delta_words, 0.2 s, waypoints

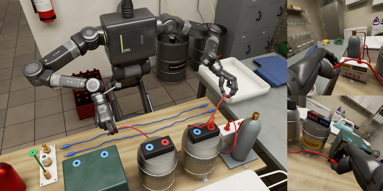R -162 804 666, 25 95 -16, 18 -21 -96, 11, tips 14 32 124, 24 58 126, 6 58 125, -10 43 56, -22 42 51. L 409 777 860, 0 79 -61, -81 36 46, 11, tips 15 -32 124, 23 -58 125, 6 -58 125, -10 -42 56, -22 -42 51. Base. Camera 1002, -2 67 75, 100 3 0

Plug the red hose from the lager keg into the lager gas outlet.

R right 54 up 20 away 16 tipaway 1 cw 2 tipright 6 close 11t502516495i498491496m500493497r500500500l500500500 L right 10 up 7 near 5 tipnear 8 ccw 5 tipleft 5 close 11t502485495i498508497m500507497r500500500l501501501 B500500500
